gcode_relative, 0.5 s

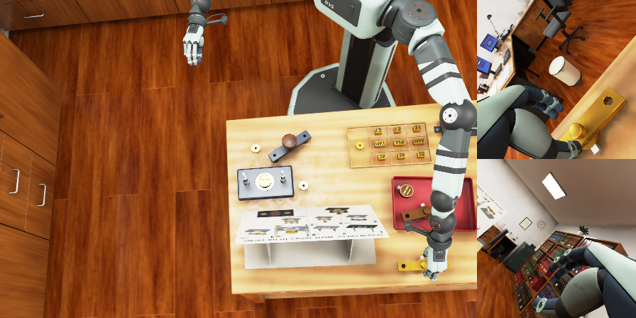R 500 -289 197, 58 46 -67, 61 29 74, 38, tips 12 14 104, 20 65 105, 5 65 105, -8 34 56. L 496 676 63, 0 0 -100, -71 -70 0, 43, tips 12 -12 104, 20 -67 106, 6 -66 105, -9 -34 55. Base. Camera 895 516 1637, -16 -30 -94, -69 72 -11

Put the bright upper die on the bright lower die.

T1 G91 G1 X0.0 Y0.0 Z0.0 A0.0 B0.0 C0.0 S38.0
T2 G91 G1 X-2.1 Y1.4 Z-32.6 A-0.2 B-0.4 C0.0 S40.0
T2 M100 (thumb) -0.1 -2.3 0.0
T2 M100 (index) 0.0 1.8 0.0
T2 M100 (middle) 0.0 2.5 0.7
